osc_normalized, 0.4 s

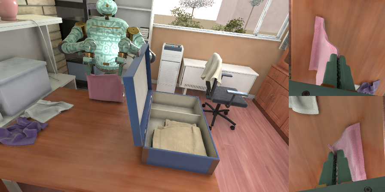R 508 -21 228, 25 -6 -97, -97 4 -25, 4. L 521 214 257, 25 -11 -96, 97 -4 25, 3. Base. Camera 1522 432 709, -85 -2 -52, -8 99 9

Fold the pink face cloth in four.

[0.208, -0.004, -0.192, -0.001, 0.021, -0.004, 0.98, 0.211, -0.003, -0.190, 0.001, 0.009, 0.000, 0.90, 0.000, 0.000, 0.000]
